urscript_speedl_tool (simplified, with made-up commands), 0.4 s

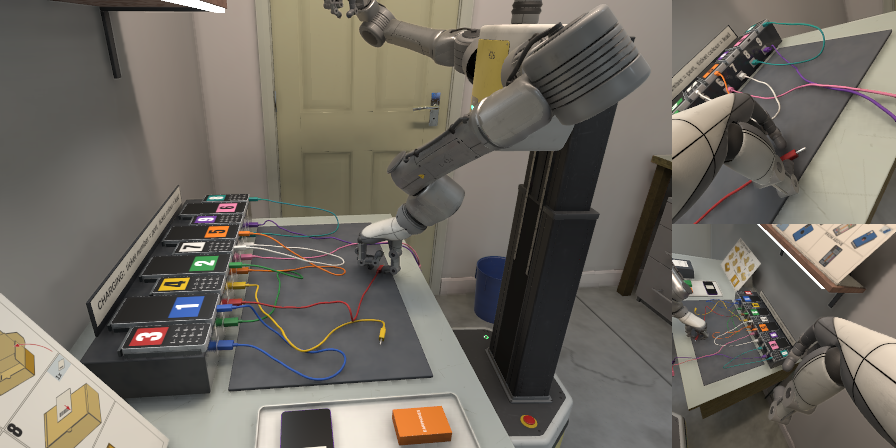R 23 -32 1286, 13 98 -12, -71 1 -70, 12, tips 16 31 122, 18 71 124, 7 47 80, -11 44 71. L 91 478 808, -3 100 5, 91 4 -40, 7, tips 17 -34 122, 18 -68 124, 7 -47 80, -11 -43 71. Base. Camera 487, 0 41 91, 100 0 0

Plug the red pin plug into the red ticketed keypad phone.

right: speedl(in_tool([0.000, 0.000, 0.000, 0.00, 0.00, 0.00]), a=5)
right: rq_move(226)
right: set_thumb([0.000, 0.000, 0.000])
right: set_index([0.000, 0.000, 0.000])
right: set_middle([0.000, 0.000, 0.000])
right: set_ring([0.000, 0.000, 0.000])
left: speedl(in_tool([0.000, 0.000, 0.000, 0.00, 0.00, 0.00]), a=5)
left: rq_move(254)
left: set_thumb([0.003, -0.015, 0.000])
left: set_index([0.003, 0.014, 0.000])
left: set_middle([0.000, 0.000, 0.000])
left: set_ring([0.000, 0.000, 0.000])
set_base([0.000, 0.000, 0.000])
